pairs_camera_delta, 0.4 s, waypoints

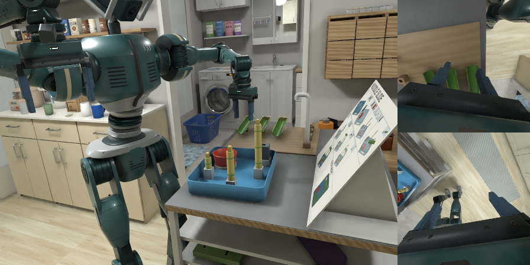R -288 -67 618, 8 95 31, -77 25 -59, 110. L 181 -66 1182, 8 95 31, -70 -16 69, 60. Base. Camera 423, -8 -95 -31

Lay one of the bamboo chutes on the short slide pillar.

R: position x=+0 y=+1 z=+0 rotation rx=+0.0 ry=+0.0 rz=+0.1 | L: position x=+28 y=-21 z=+113 rotation rx=-1.3 ry=-19.9 rz=-6.7
